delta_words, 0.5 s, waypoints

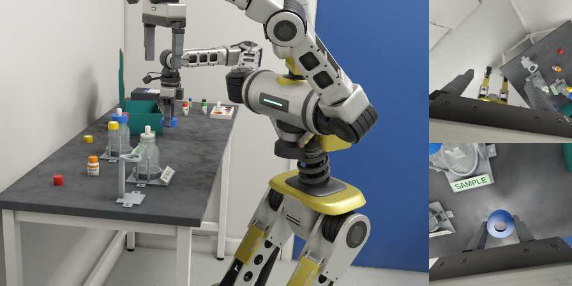R -131 475 1844, 0 100 0, 10 0 99, 53. L -105 177 1221, 0 100 0, -56 0 83, 110. Base. Camera 592, 1 28 96, 100 -5 0

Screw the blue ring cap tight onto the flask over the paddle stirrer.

R left 20 up 55 near 114 ccw 32 close 10 L right 0 B500500500
